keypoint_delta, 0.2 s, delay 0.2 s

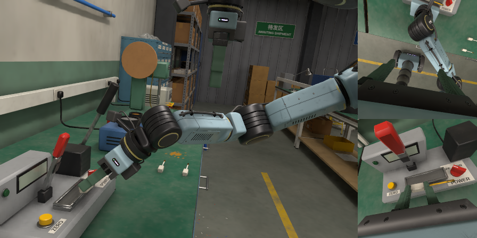R -169 293 607, -71 70 8, 15 4 99, 34. L 77 36 591, 0 100 0, 11 0 99, 110. Camera 408, 2 21 98, 99 -10 0

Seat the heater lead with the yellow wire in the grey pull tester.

R484509489493489531482485467 L500500500
